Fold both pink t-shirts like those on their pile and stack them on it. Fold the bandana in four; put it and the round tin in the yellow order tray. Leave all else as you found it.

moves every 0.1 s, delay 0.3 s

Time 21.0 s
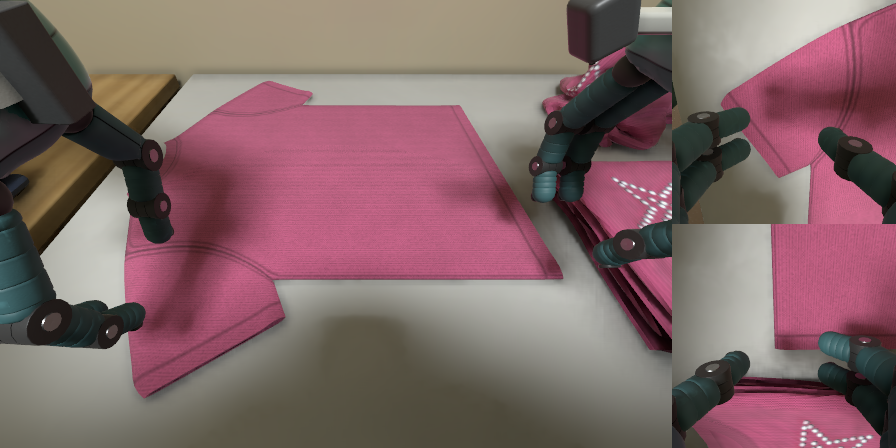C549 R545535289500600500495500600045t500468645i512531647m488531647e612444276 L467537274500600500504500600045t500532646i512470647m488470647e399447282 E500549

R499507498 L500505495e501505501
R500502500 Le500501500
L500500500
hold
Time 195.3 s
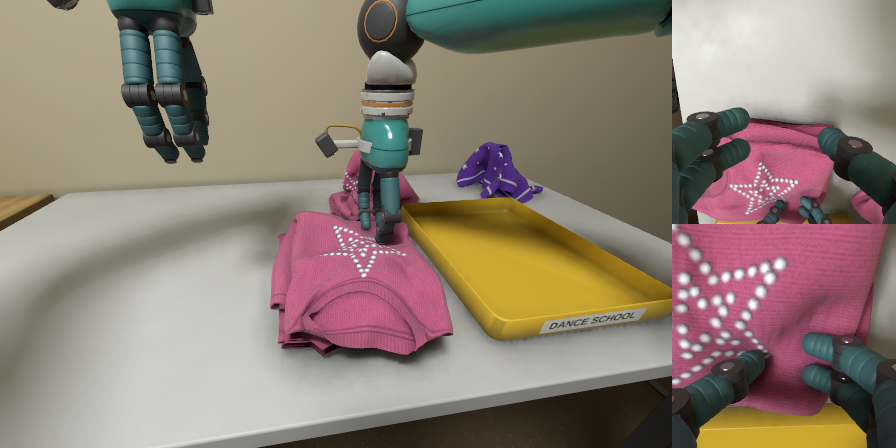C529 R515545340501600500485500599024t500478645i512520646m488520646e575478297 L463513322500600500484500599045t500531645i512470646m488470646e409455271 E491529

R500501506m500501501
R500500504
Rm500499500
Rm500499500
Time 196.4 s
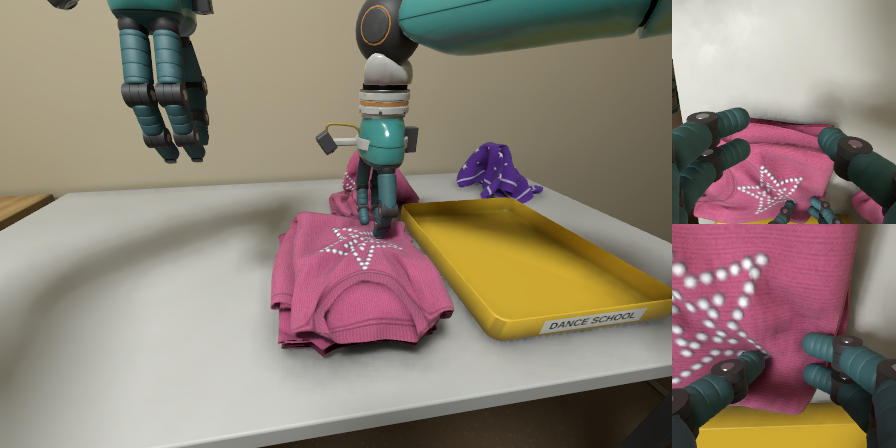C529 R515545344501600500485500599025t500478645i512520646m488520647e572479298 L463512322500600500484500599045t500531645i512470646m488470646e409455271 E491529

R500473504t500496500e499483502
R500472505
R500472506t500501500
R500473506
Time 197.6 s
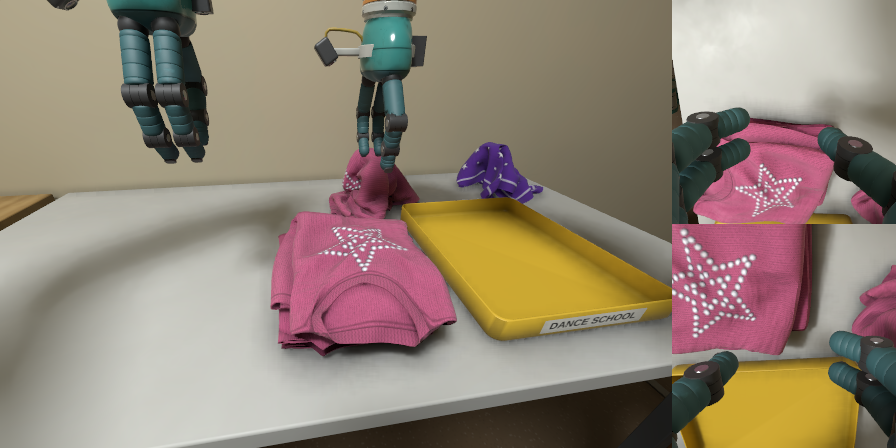C529 R515520349500600500485500599060t500461645i512538646m488538647e570466299 L463513322500600500484500599045t500531645i512470646m488470646e409455271 E491529

R500497500500494501500 L499499503
R500496500500492501500 L499499504
R501495500500490500500 L499498505501500501500
R501494500500488500500 L498498506
R501493501500486500500 L497497507
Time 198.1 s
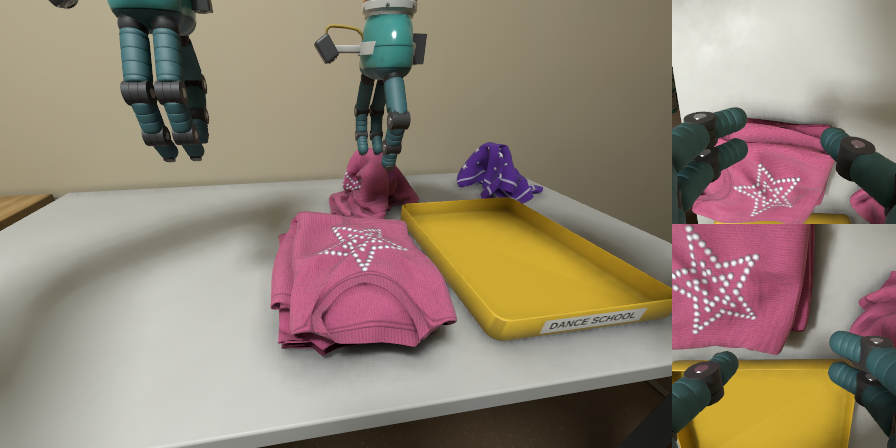C529 R515519349500600500479500598060t500461645i512538646m488538647e570466299 L462512323500600500484500599049t500534645i512468646m488468646e409455271 E491529

R501492501500483500500 L497497508501500500500
R500491501500482500500 L497497509
R501492501500482500500 L496497510501500500500
R501492500500481500500e500493500 L496496510501500500500
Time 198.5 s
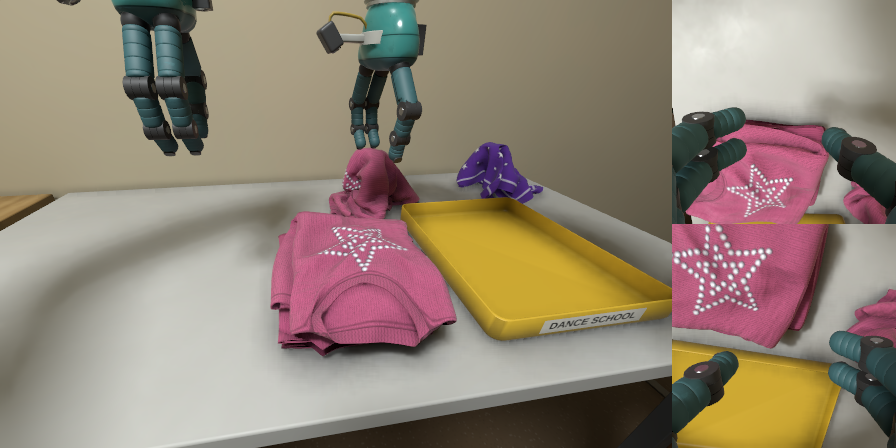C529 R515517349500600500460500592060t500461645i512538646m488538647e570464299 L461511326499600501484499599050t500534645i512467646m488467646e410454272 E491529

R501491501500481500500e501492500 L497496509502500500500
R501491501500481500500e500493500 L497497509
R501492500500481501500 L496498509
R501490501500482501500 L497496509501500501500
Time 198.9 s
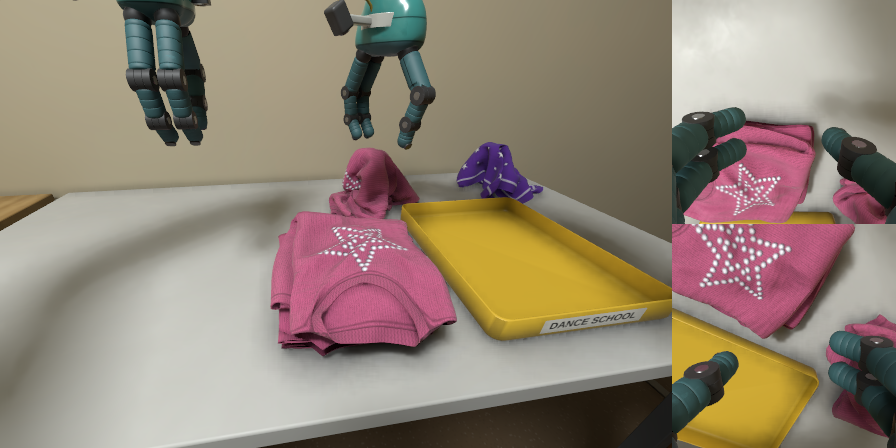C529 R515513349500600500436500577060t500461645i512538646m488538647e570462299 L460510330500600503484497599050t500534645i512467646m488467646e412454273 E491529

R501491501500481500500 L497497509
R501491501500481500500 L496497510502500500500
R501491501500482500500 L496497510
R501491501500482500500 L496496509
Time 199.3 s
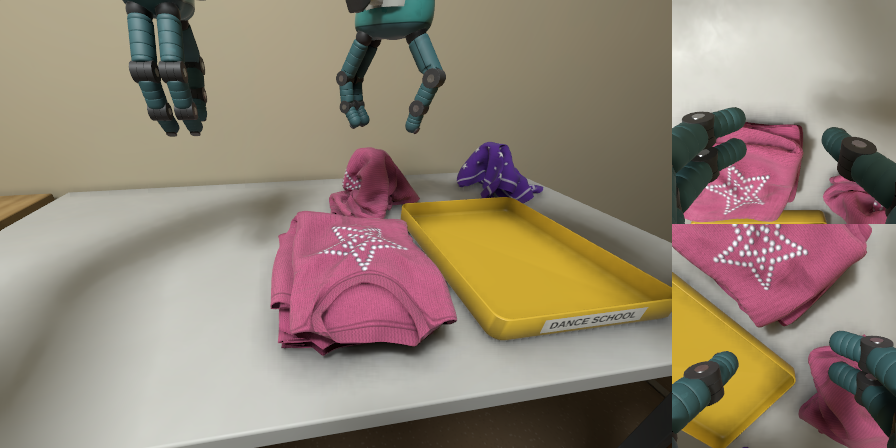C529 R516509349500600500417500556060t500461645i512538646m488538647e571460299 L458508334499600504484496599050t500534645i512467646m488467646e413453273 E491529

R501492500500481500500 L497496509501500501500
R501492500500481500500 L497497509
R501492501500483500500 L497497508501500500500
R500492501500485500500 L497497507501500500500
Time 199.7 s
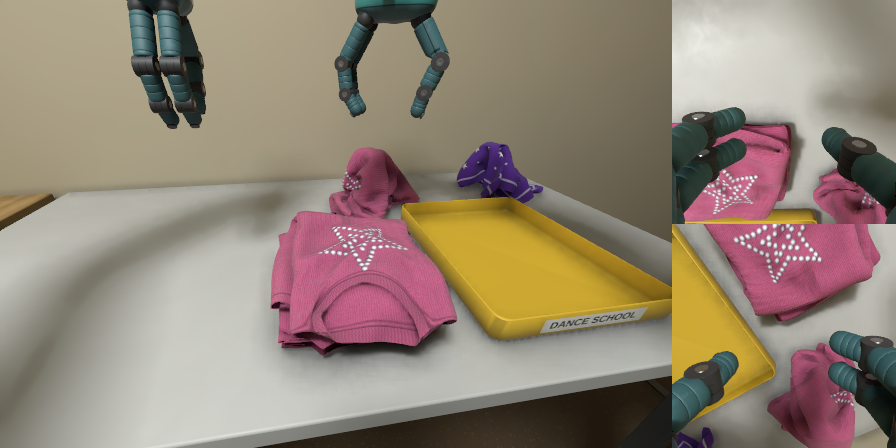C529 R516505350500600500405500530060t500461645i512538646m488538647e570458299 L457507339499600506484494599050t500534645i512467646m488467646e415453274 E491529

R500493500500487500500 L498498507
R501495500500489500500 L498499506501500500500
R501497501500492500500 L499499504
R500497501500494500500 L499499503
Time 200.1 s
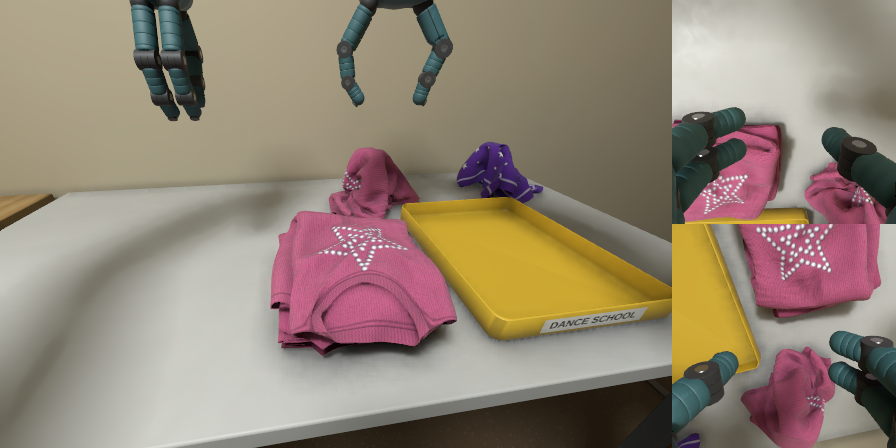C529 R517501350500600500400500505060t500461645i512538646m488538647e569456299 L455505342498600507484492598050t500534645i512467646m488467646e417452275 E491529

R500498500500496500500 L499499502
hold
hold
hold
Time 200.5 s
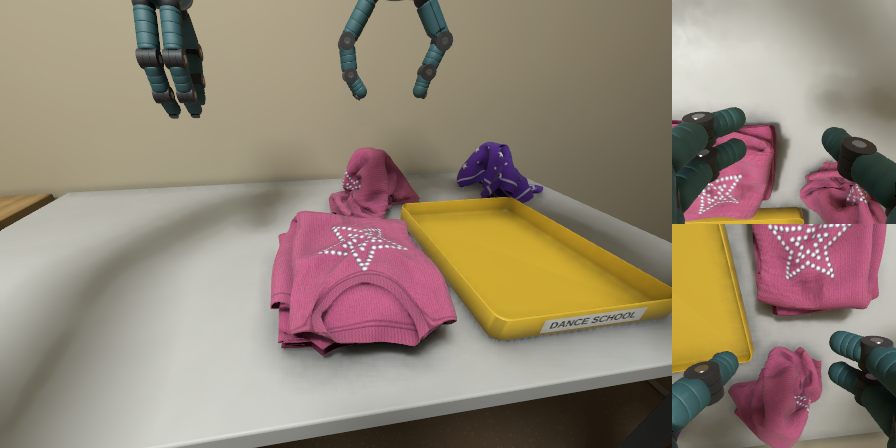C529 R517500350500600500400500493060t500461645i512538646m488538647e569456299 L455505344499600508484492598050t500534645i512467646m488467646e418452275 E491529

B504500500
B516500500
B532501499
R499503505 B545501498
B553500498
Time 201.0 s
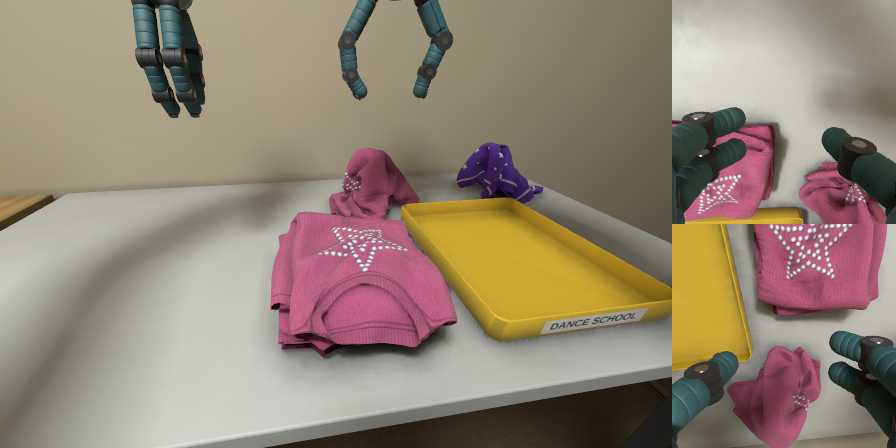C529 R517499350500600500400500493060t500461645i512538646m488538647e569456299 L455504344498600509484491598050t500534645i512467646m488467646e418452275 E491529

B553500498
B547500498
B534500498
B519500499
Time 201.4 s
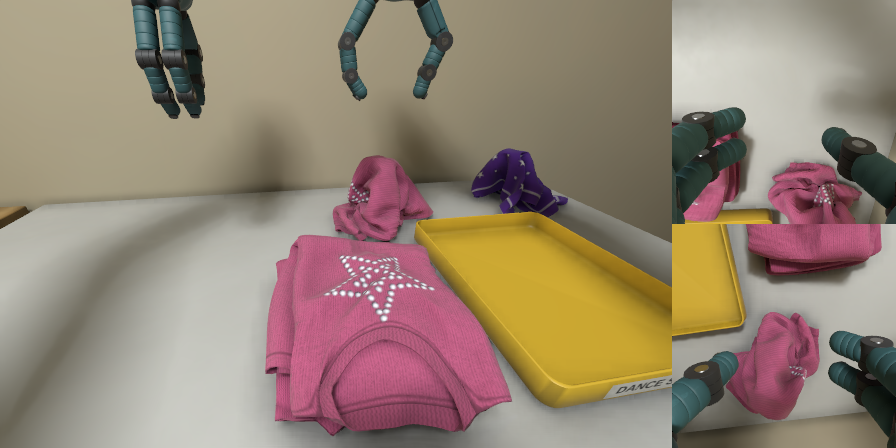C529 R517500350500600500400500493060t500461645i512538646m488538647e570455295 L454505344499600508484492598050t500534645i512467646m488467646e419452272 E491529

hold
hold
hold
hold
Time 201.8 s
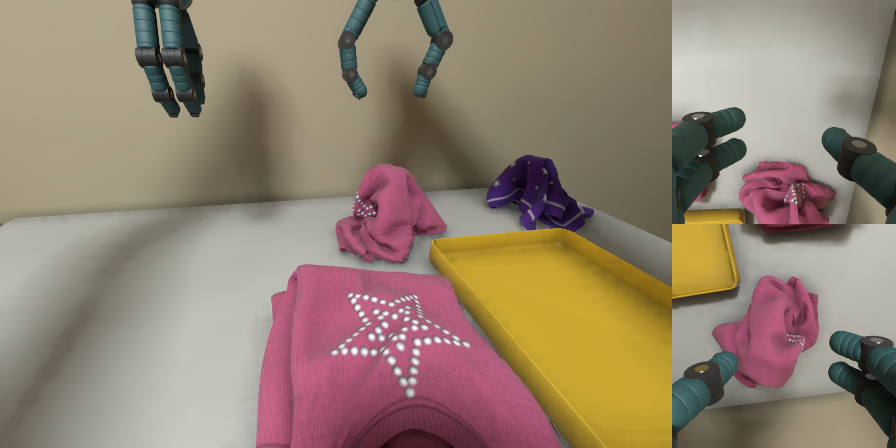C529 R517500350500600499400500493060t500461645i512538646m488538647e569455298 L455505344499600508484492598050t500534645i512467646m488467646e419452274 E491529

hold
hold
hold
hold
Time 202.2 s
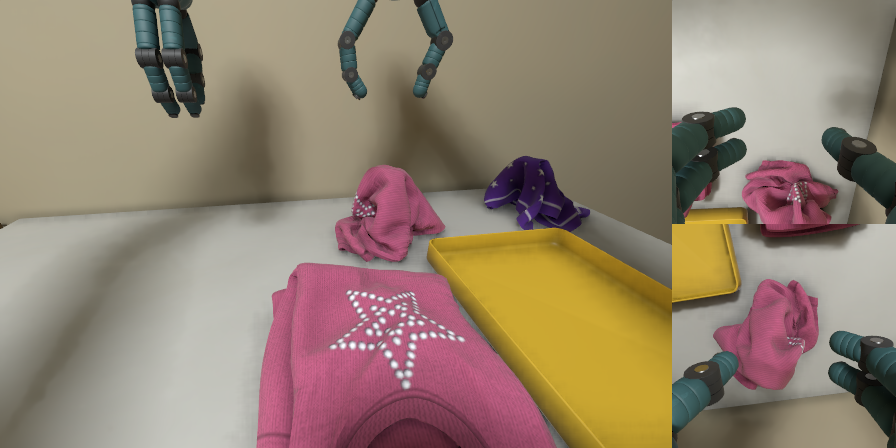C529 R517500350500600500400500493060t500461645i512538646m488538647e569455299 L455505344499600508484492598050t500534645i512467646m488467646e418452275 E491529

hold
hold
R500506501499500500500e500510503 L500506501499500500500
R500518501498500500500e501531510 L500518501498500500500e494516508
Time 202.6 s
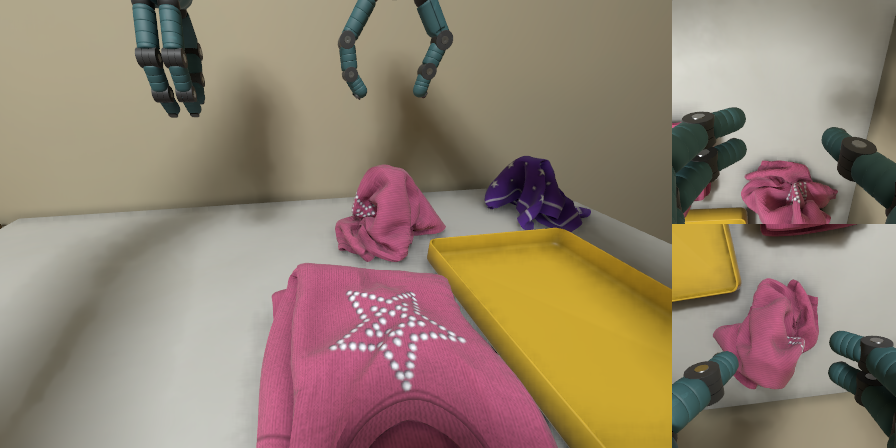C529 R517500350500600500400500493060t500461645i512538646m488538647e569455299 L455505344499600508484492598050t500534645i512467646m488467646e418452275 E491529

R499529500e503549516 L500529501498500500500e486528513
R500528501499500499500e505552517 L500529501e482531513
R500516501501500500500e504544515 L500517501e483526510
R500508499502500500500e502537512 L500507499502500500500e486522508
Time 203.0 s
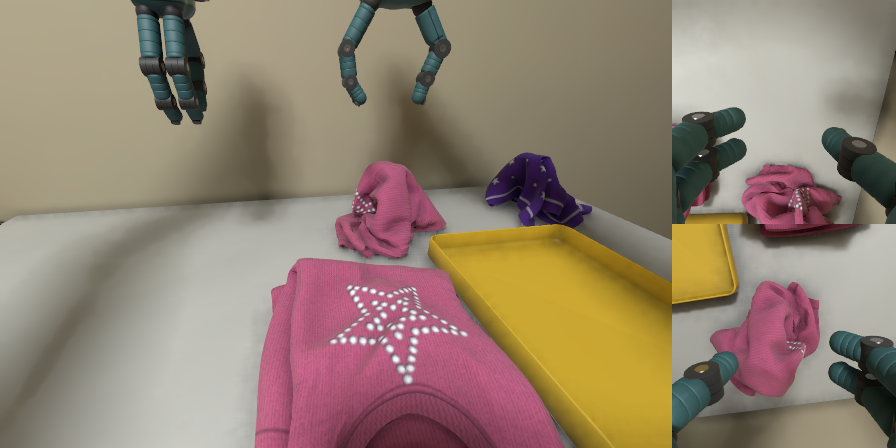C529 R517503350500600498400500493060t500461645i512538646m488538647e569458301 L455508344499600506484494599050t500534645i512467646m488467646e418452277 E491529

R501501498502500500500e500525509 L500500498502500500500e490516505
R500494499502500500500 L500494499e495506501
R500494500 L500494500501500500500
hold
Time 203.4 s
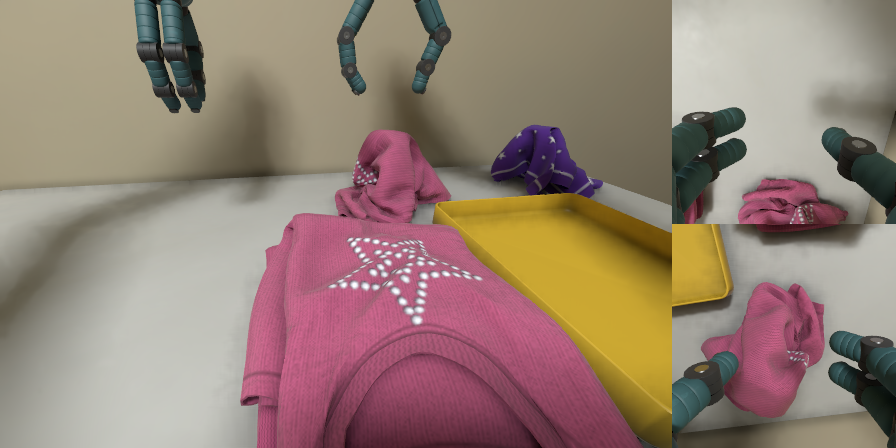C529 R517497351500600499400500493060t500461646i512538646m488538647e571466308 L454502345499600507484493598050t500534645i512467646m488467646e410451283 E491529

L500504500
hold
R497502501t500505500i500495500m500495500 L499501500
R491503502500499500500e494493501 L496499498
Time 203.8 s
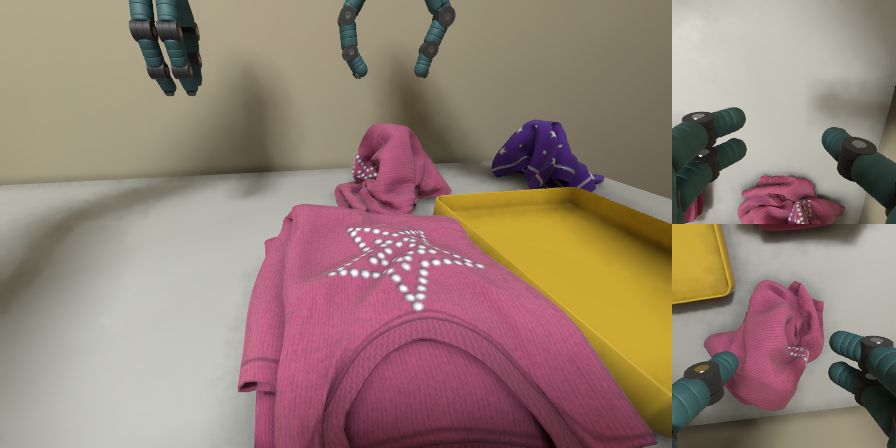C529 R517494351500600500400500493060t500461646i512538646m488538647e571466310 L454499345499600509484491598050t500534645i512467646m488467646e409451283 E491529

R484505505t500505500i500495500m500495500e490487502 L492497497499500500500
R477508507500499499500t500501500i500499500m500499500e483485502 L488495496
R474513508500498499500t500511498i500492499m500492499e477486503 L486495495498500500500
R472514510500498499500t500502500i500499500m500498500e473490501 L484492494498500499500
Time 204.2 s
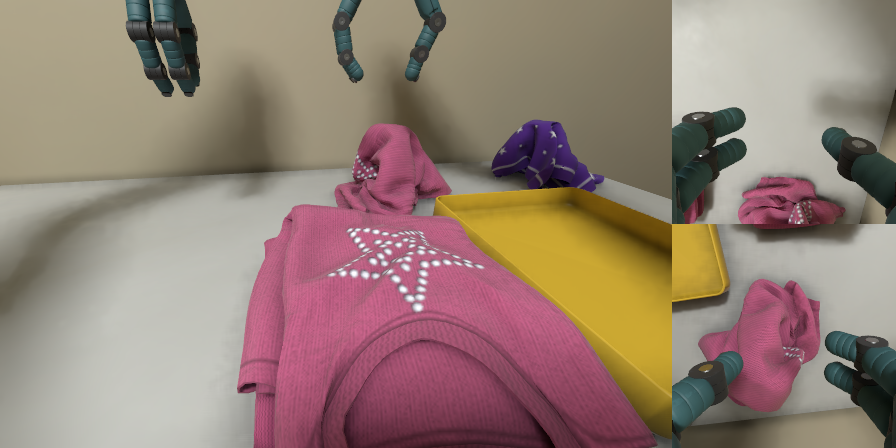C529 R514495352500600500400500492053t500465646i512534647m488534647e569466310 L453499345498600508484492598050t500534645i512467646m488467646e408452283 E491529

R475517510500498499500t500511497i500491498m500491498 L483492493498500499500
R480520509501497499500t500497501i500501500m500501500 L482493492498500500500
R486521509t500497501 L482492493498500500500
R493522508500499500500 L482491493498500500500
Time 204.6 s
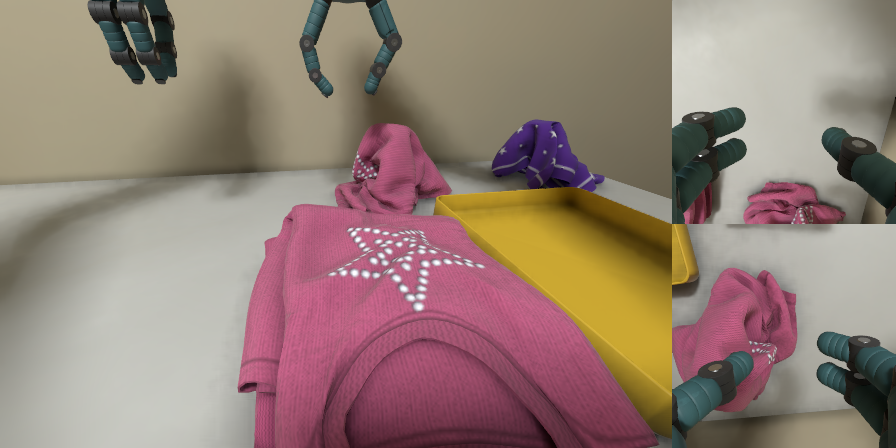C529 R503500356502600499401502490042t500471645i512530646m488530646e560459310 L447496342499600506484494599050t500534645i512467646m488467646e405450281 E491529

R497524508500499500500 L482492493498500500500
R500527507 L482492493498500499500
R502529506 L483492493498499499500
R504528505 L484493494498499500500
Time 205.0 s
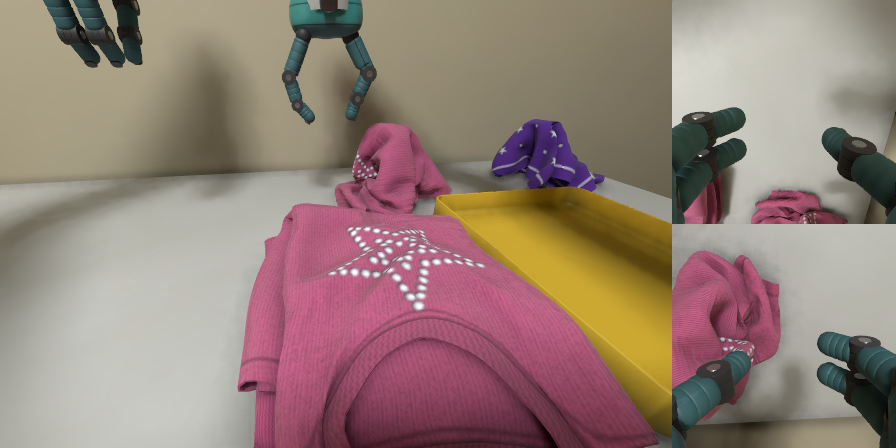C529 R498509359503600500401503487044t500469646i512530646m488530646e551462310 L439492339499600503484497599050t500534645i512467646m488467646e399448277 E491529

R505525504 L487494495
R506520504 L490495496499500500500
R505514502 L493497497499500500500
hold
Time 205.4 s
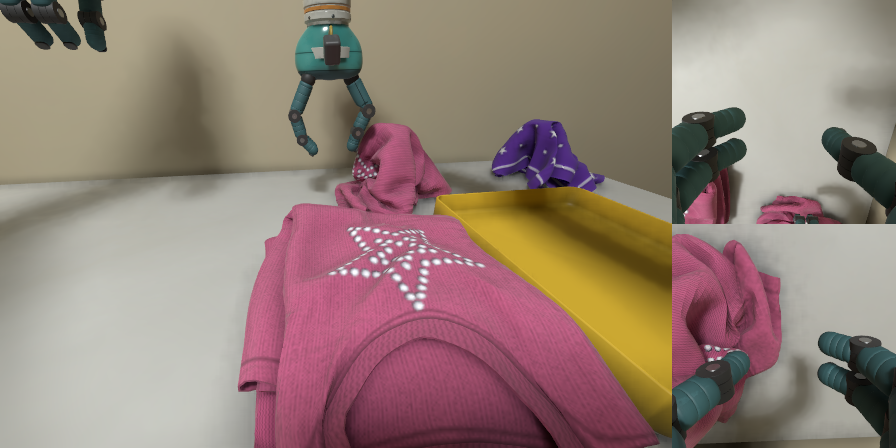C529 R499521362503600500401503487045t500468646i512530646m488530646e549468309 L432489336500600501483499599050t500534645i512467646m488467646e395447274 E491529

R501502500
R500500500
hold
R500502500t500502499m500499500 L500500500
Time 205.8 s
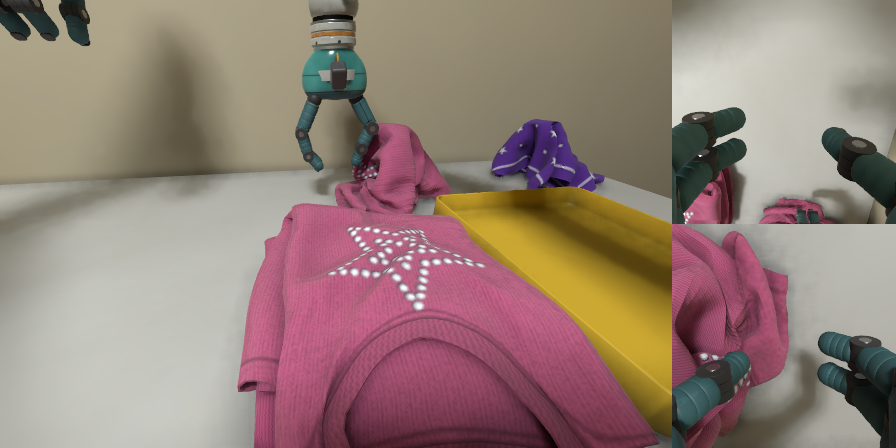C529 R500526363503600500401503487045t500468646i512530646m488530646e550471309 L430488335500600500483500599050t500534645i512467646m488467646e394446273 E491529

R502506500t500506499i500497500m500496500
R503510500t500502500i500500501m500499500
R504514501t500506499i500496499m500496499
R504517501t500498500i500500501m500501500
R503518500
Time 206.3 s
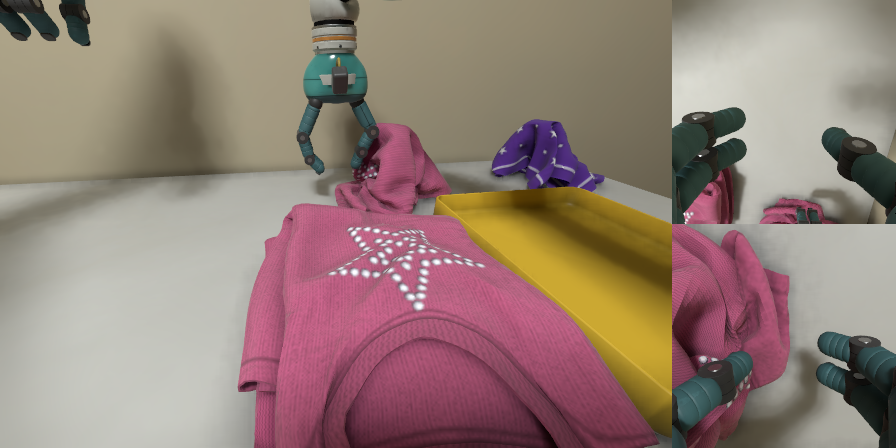C529 R501528363503600500401503487040t500472645i512529646m488528646e551472309 L430488335500600500483500599050t500534645i512467646m488467646e394446273 E491529

R502516500t500496501i500501501
R502514500
R502510500
R501505500
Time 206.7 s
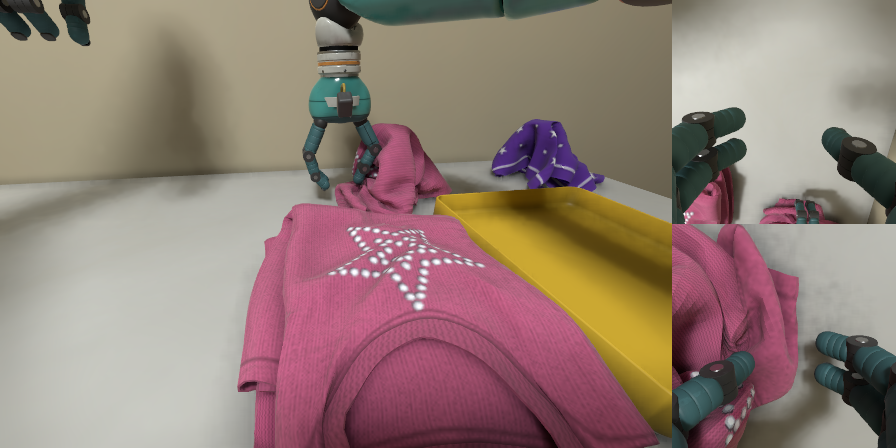C529 R502535363503600500401503487041t500471645i512529647m488528646e551476308 L430488335500600500483500599050t500534645i512467646m488467646e394446273 E491529

hold
hold
hold
hold
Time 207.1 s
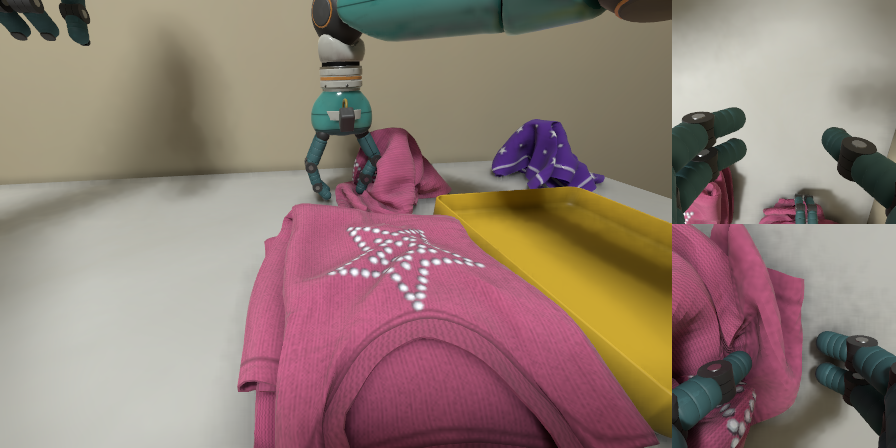C529 R503539363503600500401503487042t500470646i512529647m488529646e552478308 L430488335500600500483500599050t500534645i512467646m488467646e394446273 E491529

R500501500
R500502500
R500503500
R500503500
R500504500
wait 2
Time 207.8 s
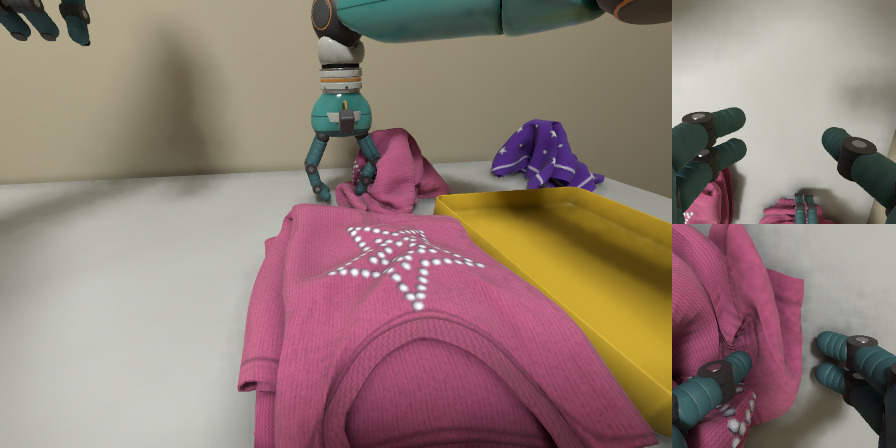C529 R503539363503600500401503487042t500470646i512529647m488529646e551478308 L430488335500600500483500599050t500534645i512467646m488467646e394446273 E491529

R500503500
hold
R501504500
hold
Ri500500499
hold
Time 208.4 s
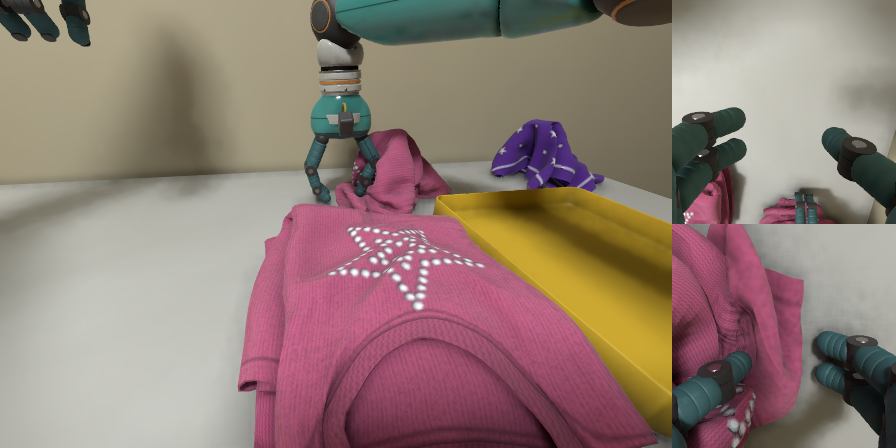C529 R503540363504600500401504487042t500470645i512529647m488529646e551478308 L430488335500600500483500599050t500534645i512467646m488467646e394446273 E491529

hold
R500503500
Rt500504500i500496500m500496500
R501503500
Rt500504500m500496500
R501504500t500504500i500496500m500496500
R501504500t500504500i500496500m500496500
Rt500504500m500496500
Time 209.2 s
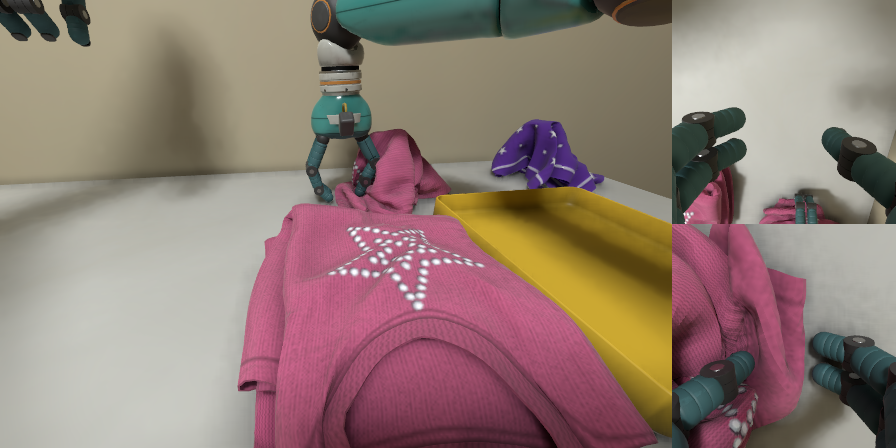C529 R503540363504600500401504487037t500472645i512526646m488526646e551478308 L430488335500600500483500599050t500534645i512467646m488467646e394446273 E491529

R501504500t500504500i500496500m500496500
Rt500504500i500496500m500496500
R501504500t500504500m500496500
Ri500496500m500496500
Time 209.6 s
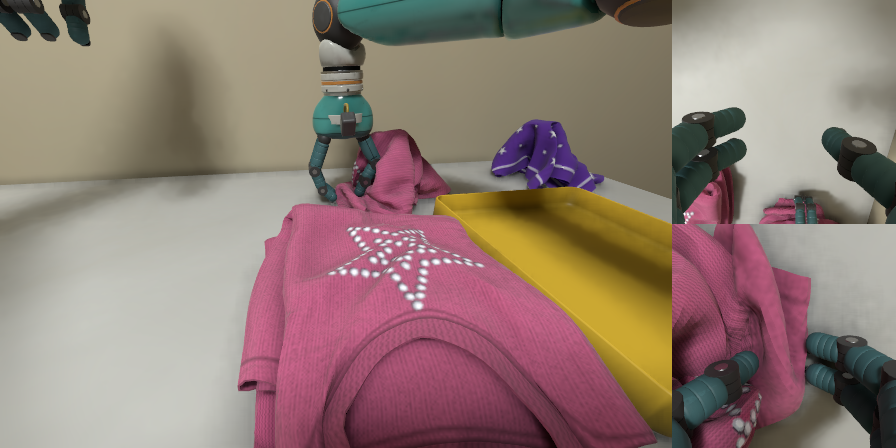C529 R504540363504600501401504487030t500475645i512522646m488521646e552478308 L430488335500600500483500599050t500534645i512467646m488467646e394446273 E491529

Rt500504500i500496500m500496500
R500504500m500496501
R501504500t500503501i500496501m500496501
Rt500503501i500496501m500495500
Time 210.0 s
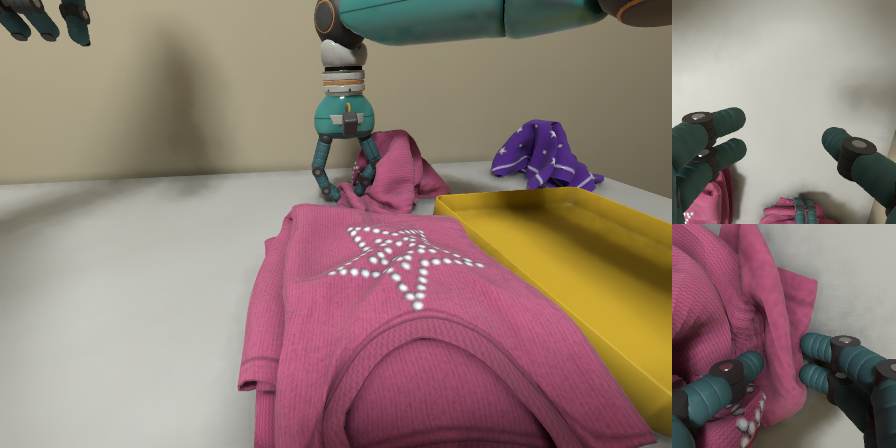C529 R504540363504600500401504487022t500478645i512518646m488517646e552479308 L430488335500600500483500599050t500534645i512467646m488467646e394446273 E491529

R501505500t500503500i500496500m500494499
R501505500t500504500i500494499m500494499
Rt500504501i500494500m500494500
R500504499t500504501
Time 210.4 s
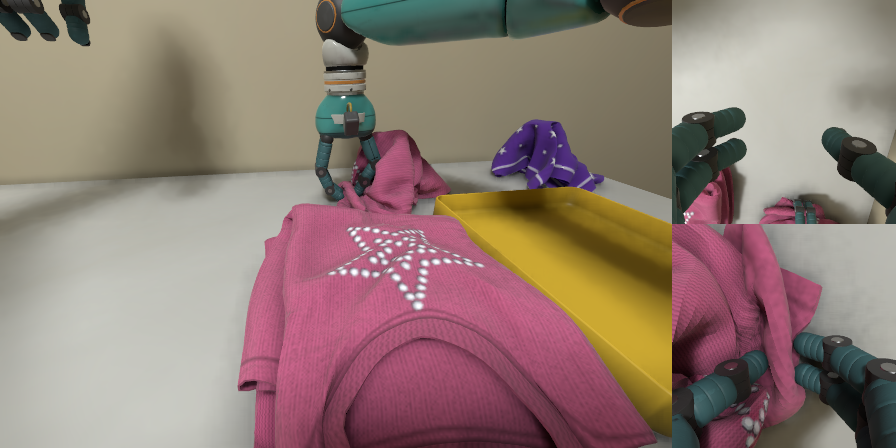C529 R505540364504600501401504487015t500481645i512514647m488512647e552479308 L430488335500600500483500599050t500534645i512467646m488467646e394446273 E491529

Rt500498500i500495500m500495500
Ri500494500m500494500
Ri500493500m500494500
Ri500493499
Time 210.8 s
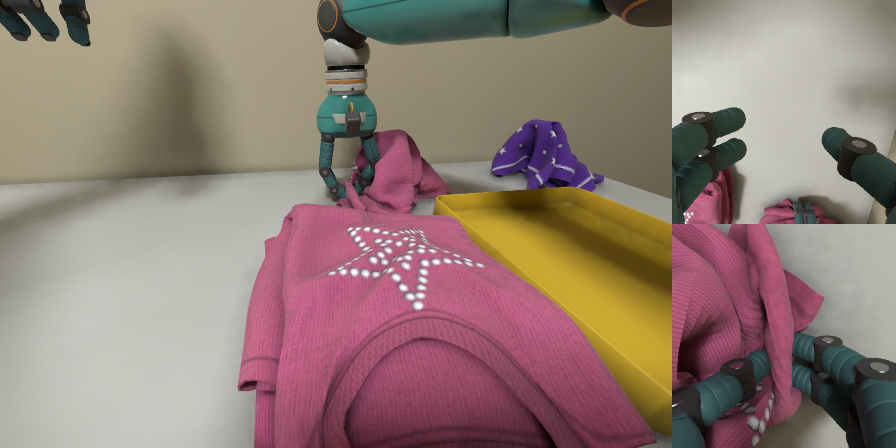C529 R505540364504600501401504487007t500484646i512509647m488507647e553478308 L430488335500600500483500599050t500534645i512467646m488467646e394446273 E491529

Rt500508498i500492496m500493496
Rt500520492i500485491m500485491
Rt500529485i500479486m500478486
hold
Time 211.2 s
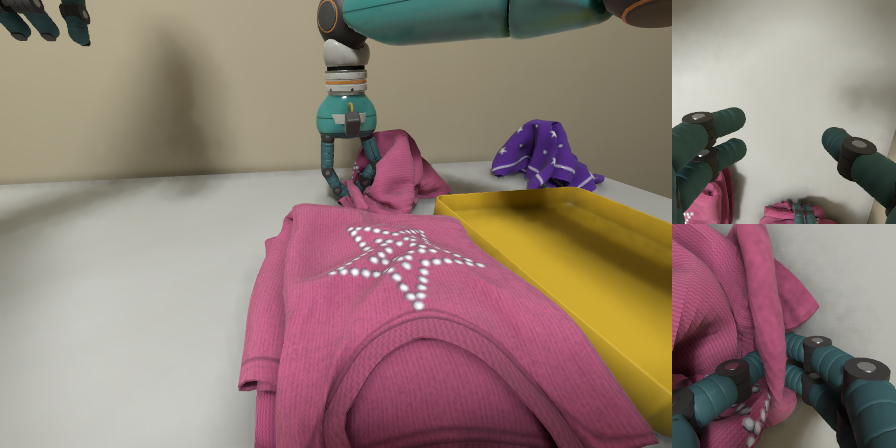C529 R505540364504600501401504487003t500482645i512503647m488502647e553479308 L430488335500600500483500599050t500534645i512467646m488467646e394446273 E491529

Ri500481488
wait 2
R498497500 L499500500
R497491500501500501500 L498500499500500499500
R496484500502500501500 L497499499500500498500
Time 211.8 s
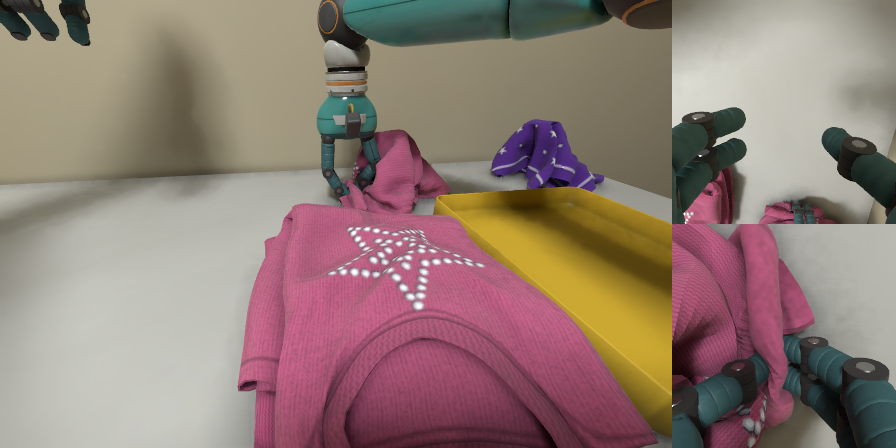C529 R505540363504600500401504487000t500486644i512500645m488500646e553479308 L430487335500600500483500599050t500534645i512467646m488467646e394446273 E491529

R496479499503500500500 L496499498500500498500
R494473499503500501500 L495499498500500498500
R493470500503500501500 L494500497500500498500
R494465500503500501500 L494499497500500497500
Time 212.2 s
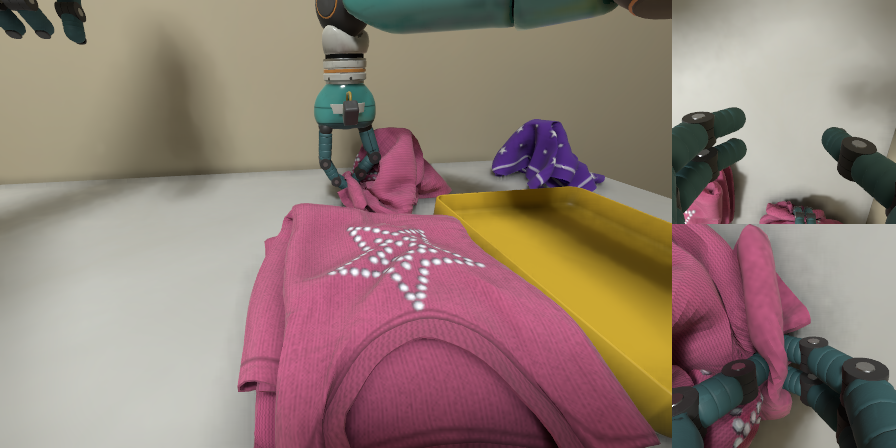C529 R504535363503600502401503487000t500486644i512500645m488500646e554477308 L429487335502600500483500599050t500534645i512467646m488467646e393446272 E491529

R495462499504500501500 L493499496501500497500
R495459499505500502500 L492499496501500497500
R496457499505500502500 L492498496500500496500
R496455499504500501500e503476500 L493498496500500496500
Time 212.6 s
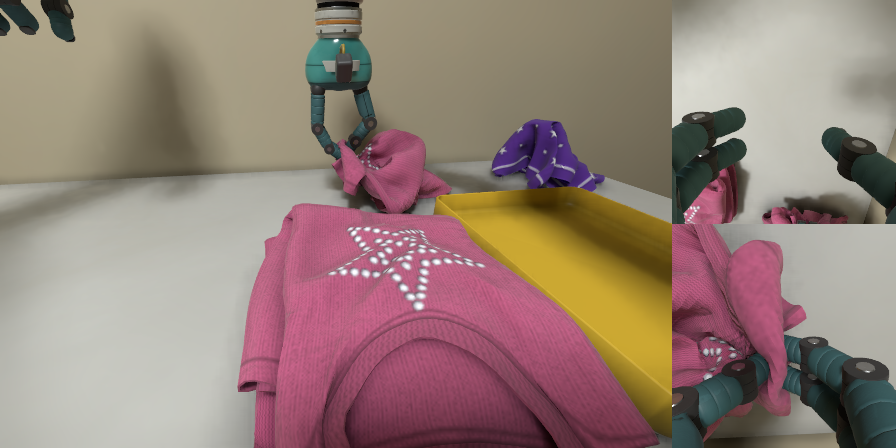C529 R501521363501600508401502487000t500486644i512500645m488500646e556472309 L426487333506600500483501599050t500534645i512467646m488467646e390447270 E491529

R497456499504500501500e502475500 L492499496501500497500
R497456499505500501500e501476500 L492499496501500497500
R497456499505500501500 L492499496500500496500
R497455500505500502500 L492498496500500496500
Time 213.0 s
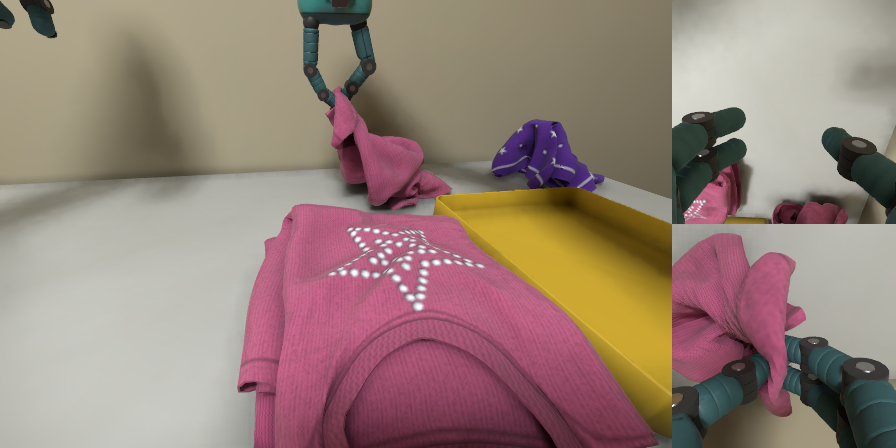C529 R499502363499599515401501487000t500486644i512500645m488500646e558463310 L423486331511599501483500599050t500534645i512467646m488467646e387447266 E491529

R497455500505500502500 L491498496501500497500
R497456499506500501500 L492498496501501497500
R496456499509500501500 L492498496500500496500
R496456498510501502500 L492498496500500496500
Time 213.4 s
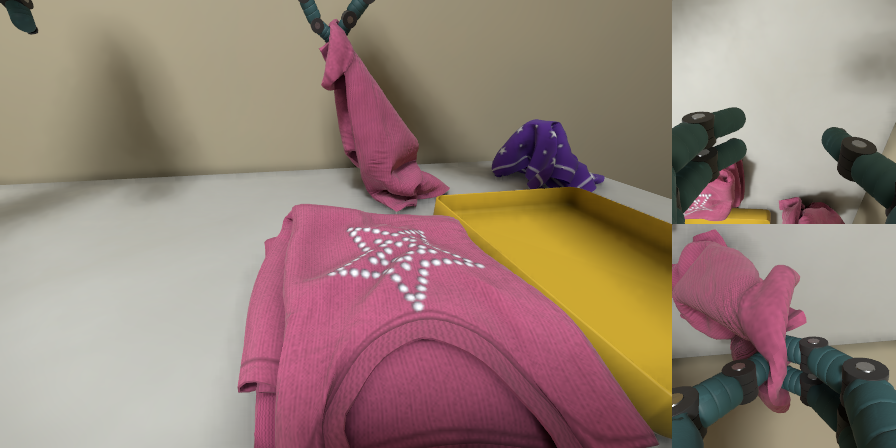C529 R498482363496597523401499487000t500486644i512500645m488500646e558453310 L420485330516599502483501599050t500534645i512467646m488467646e383448263 E491529

R496456498511501502500 L493499496501500497500
R496455498511500501500 L492499496501500497500
R496456498511500501500 L492499496500500496500
R495457498511500502500e500477493 L492498496500500496500
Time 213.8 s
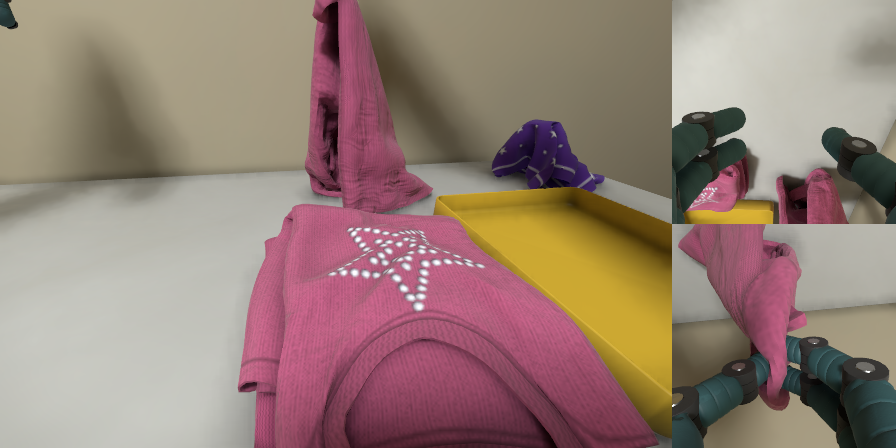C529 R496463362494593535401498487000t500487643i512500645m488500646e557444309 L416484328521598503484500599050t500534645i512467646m488467646e381448260 E491529

R495457498511500502500 L492498496501500497500
R496458497511500502500 L492498496501500497500
R496460497511500501500 L492499497500500497500
R497464498510500501500 L493499497500500497500
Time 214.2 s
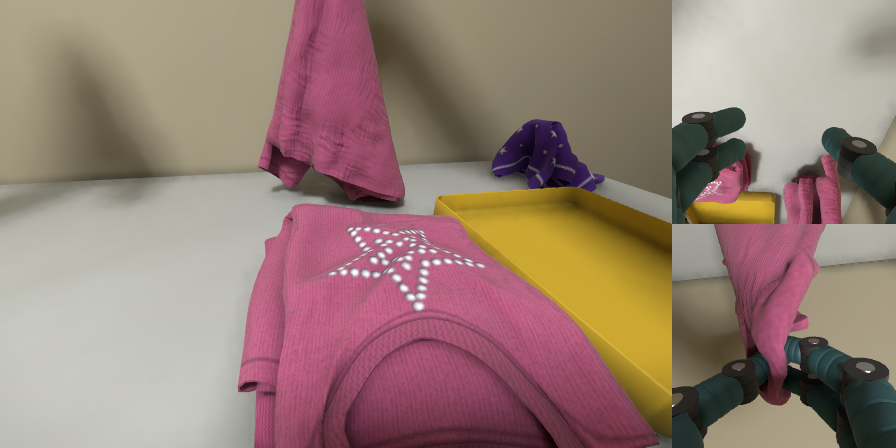C529 R494443361491586551401498487000t500487643i512500645m488500646e557434306 L413483326526596504484500599050t500534645i512467646m488467646e378448256 E491529

R497468499508500501500 L495499497500500497500
R497473499507500501500 L495499498500500498500
R497477498506500501500 L496499498500500498500
R498482499505500501500 L497499498501500498500
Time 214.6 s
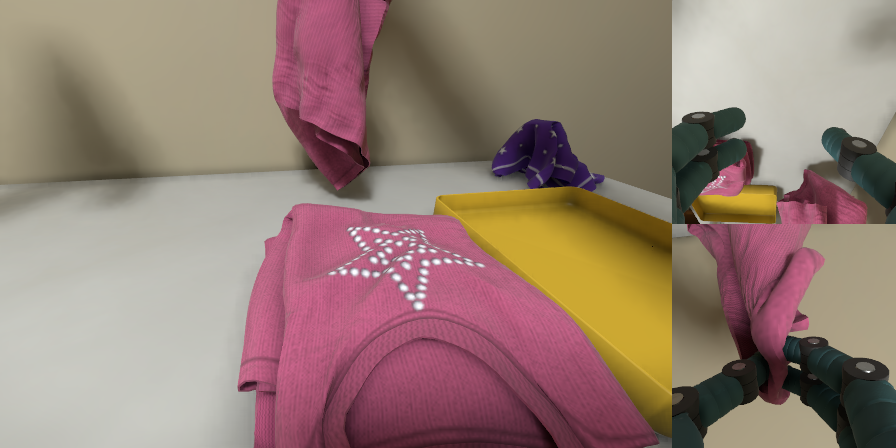C529 R493426361490577563401498487000t500487643i512500645m488500646e556426303 L410483325531595505484501599050t500534645i512467646m488467646e376449253 E491529

R498485499504500501500 L498500499
hold
R500498500 L499500500
hold
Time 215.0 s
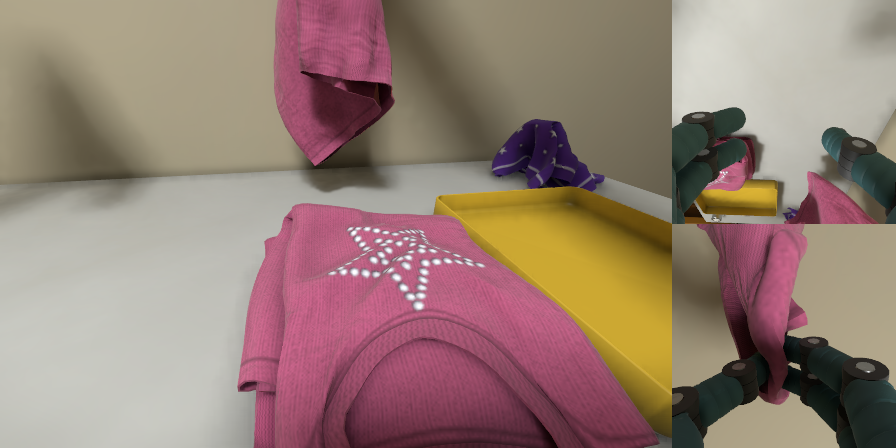C529 R492417360489571569401497487000t500487643i512500645m488500646e554421301 L409482324533594505484500599050t500534645i512467646m488467646e375449251 E491529

hold
hold
R500498499 L500498500
R500489497501500500500e497495498 L501489499e502495499
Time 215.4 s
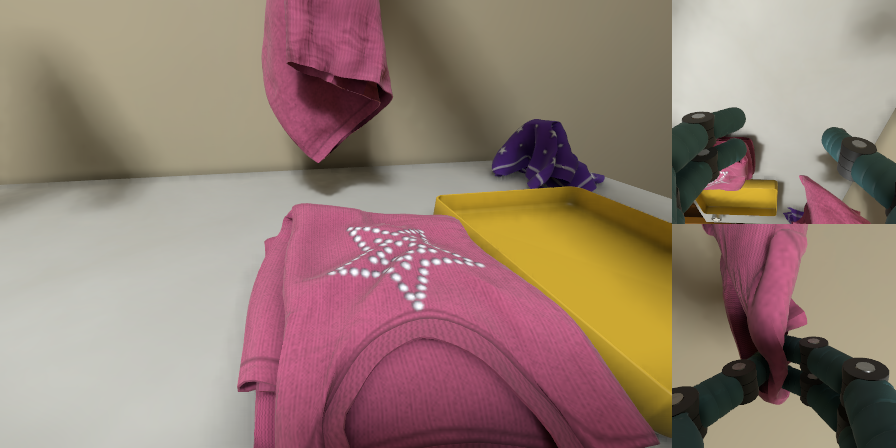C529 R492415360488571570401497487000t500487643i512500645m488500646e554420300 L408482324533594505484500599050t500534645i512467646m488467646e375449251 E491529

R500476495502500500500e494489494 L501478498501500500500e504487498
R501468494502500501500e491484490 L500471498502500500500e506482497
R501474496501500500500e489485489 L500475498e509483499
R500480500500500500500e489485486 L501480500e511482499
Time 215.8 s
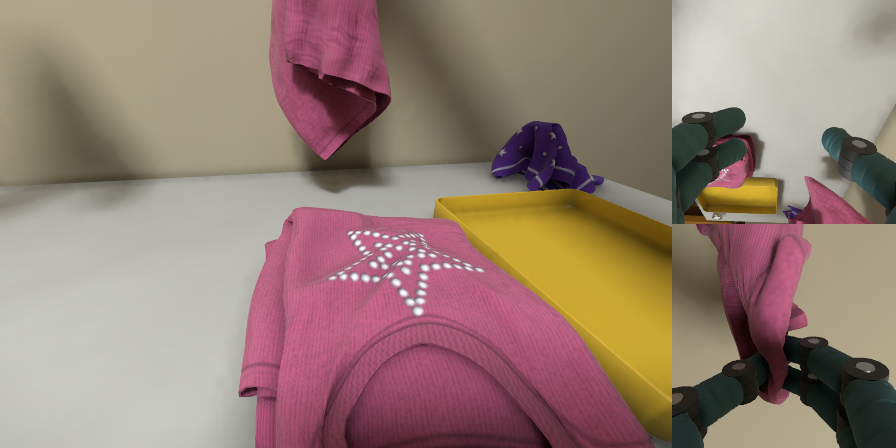C529 R492414359488570570401497486000t500487643i512500645m488500646e553422299 L409480323533594506484500599050t500534645i512467646m488467646e375450251 E491529

R499493506499500500500e490490486 L500492501498500500500e513485499
R499508510497500499500e491500491 L500506503497500500500e512494501
R499511508e494506498 L500510503
Re498506502
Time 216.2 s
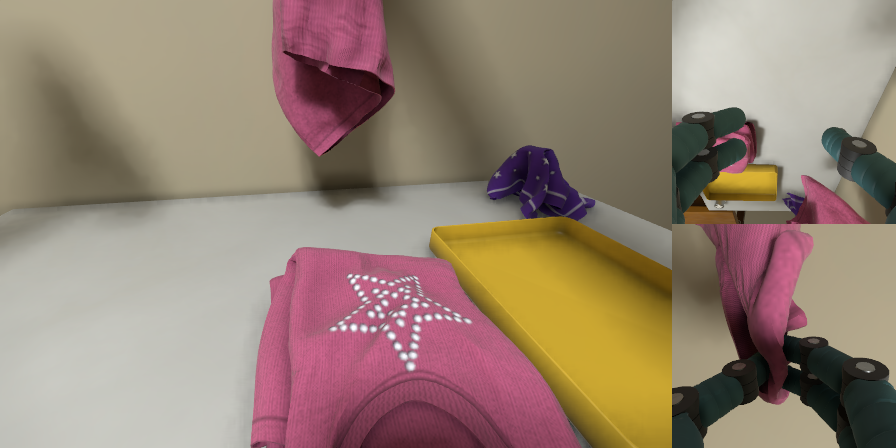C529 R492414356488569571401497486000t500487643i512500645m488500646e549426293 L409481322533594507484498599050t500534645i512467646m488467646e379454249 E491529

L499499500
R500494496
hold
R500500500
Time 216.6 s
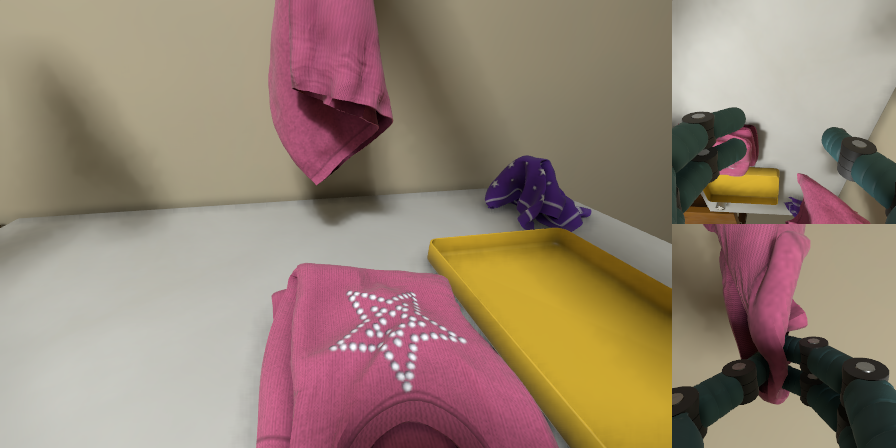C529 R492421359489571569401498486000t500487643i512500645m488500646e546430291 L409488322534594504484501599050t500534645i512467646m488467646e382457250 E491529

hold
hold
B499501500
B497504500
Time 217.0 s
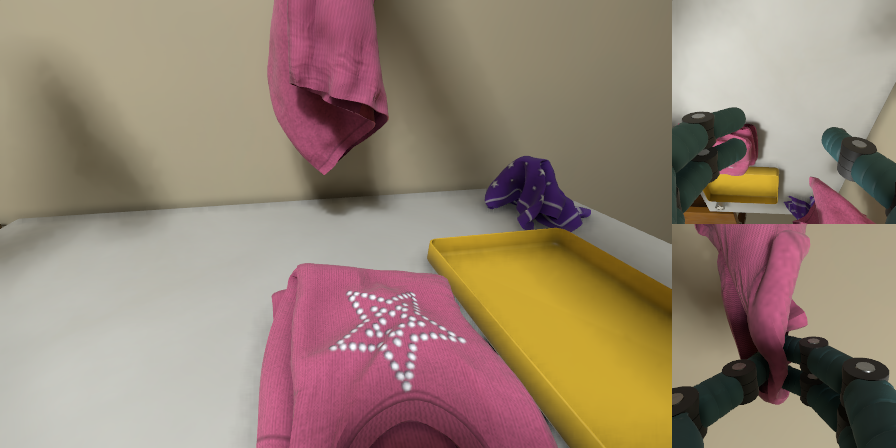C529 R492421359489571569401498486000t500487643i512500645m488500646e546430291 L409488322533594505484501599050t500534645i512467646m488467646e382456249 E491529

B495509500
B493514500
B490518501
B487522501
